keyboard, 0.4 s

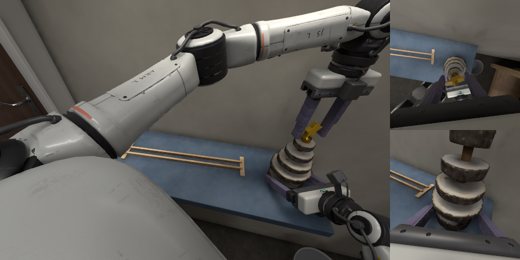R 308 495 342, -15 53 84, 98 0 18, 109. L 309 295 343, 0 100 0, 99 0 10, 62. Base. Head 49 40. Camera 515, 0 64 77, 100 0 0

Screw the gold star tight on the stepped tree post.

R> x10 L> q46
